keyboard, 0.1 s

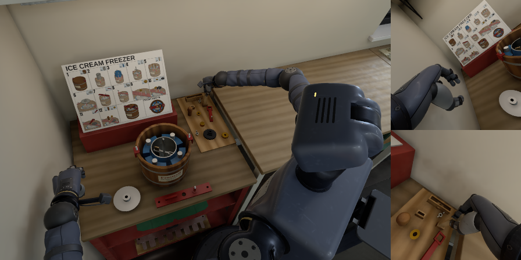R 120 952 1021, -2 100 6, -35 -6 93, 0, tips 15 37 125, 17 53 126, 6 45 63, -10 42 56, -22 42 51. L -322 767 371, -11 94 32, 31 34 -89, 32, tips 14 -24 124, 24 -70 125, 6 -71 125, -10 -40 66, -21 -39 60. Base. Camera 1063, 5 78 62, 100 -6 0

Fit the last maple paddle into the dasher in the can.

R> r5 L> x1
